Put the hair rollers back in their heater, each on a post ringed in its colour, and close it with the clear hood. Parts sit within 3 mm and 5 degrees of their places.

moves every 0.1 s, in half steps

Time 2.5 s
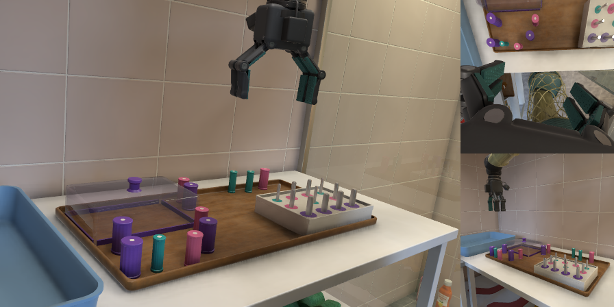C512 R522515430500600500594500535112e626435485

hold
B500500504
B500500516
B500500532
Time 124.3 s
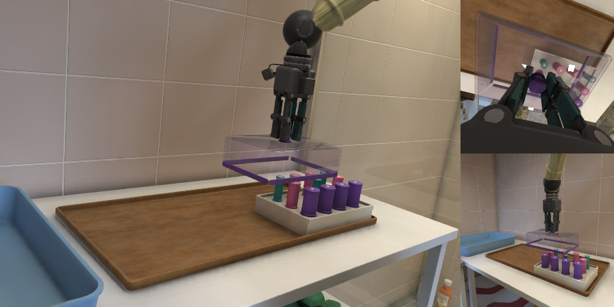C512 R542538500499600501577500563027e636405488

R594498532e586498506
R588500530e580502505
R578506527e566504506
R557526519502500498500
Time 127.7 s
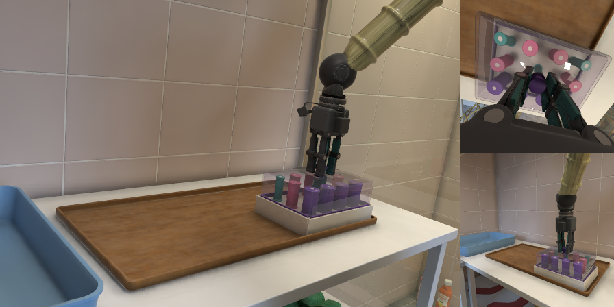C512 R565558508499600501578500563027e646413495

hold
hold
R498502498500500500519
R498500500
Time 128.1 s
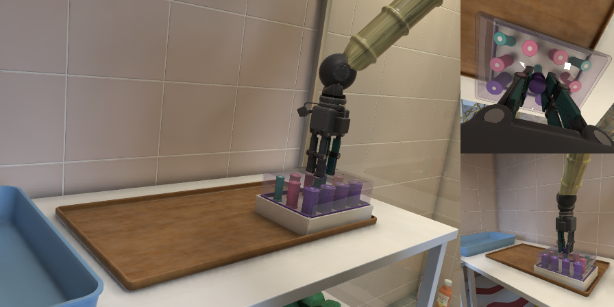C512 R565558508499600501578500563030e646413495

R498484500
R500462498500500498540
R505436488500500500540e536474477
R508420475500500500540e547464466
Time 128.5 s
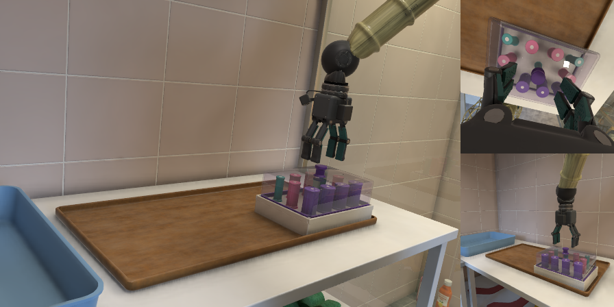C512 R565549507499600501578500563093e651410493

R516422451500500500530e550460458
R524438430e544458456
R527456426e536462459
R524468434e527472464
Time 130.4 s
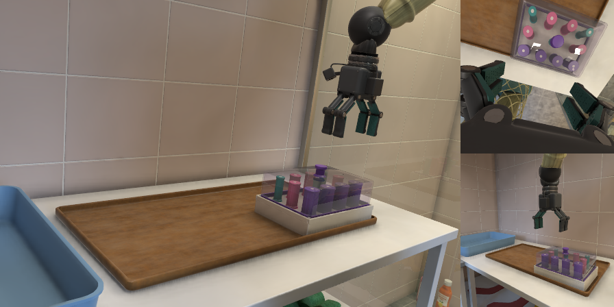C512 R573534487500600501578500563112e664398479

done
